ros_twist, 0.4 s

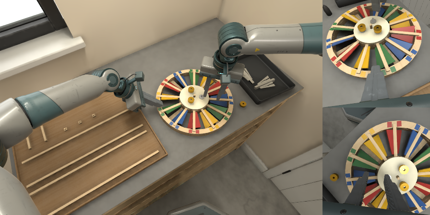R 591 -160 947, 1 0 -100, 57 82 0, 40. L 639 43 904, -3 -62 -79, -100 5 0, 0. Base. Camera 248 128 1549, 49 -12 -86, -28 -96 -3

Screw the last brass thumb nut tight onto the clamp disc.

right_twist: {linear: {x: -0.042, y: -0.146, z: -0.002}, angular: {x: 0.01, y: 0.00, z: 1.93}}
right_gripper: {position: 0.040}
left_twist: {linear: {x: 0.000, y: 0.000, z: 0.000}, angular: {x: 0.00, y: 0.00, z: 0.00}}
left_gripper: {position: 0.000}
cmd_vel: {linear: {x: 0.000, y: 0.000}, angular: {z: 0.000}}
